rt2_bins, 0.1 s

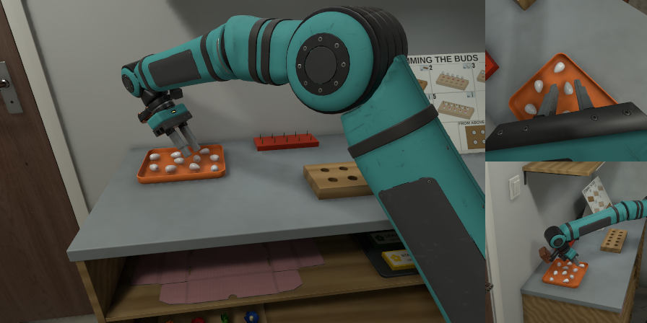R 812 247 855, -45 -36 -82, -63 78 0, 32. Camera 107 411 1155, 82 -37 -43, -42 -91 -3

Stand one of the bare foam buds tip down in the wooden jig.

0 128 128 128 128 128 128 182
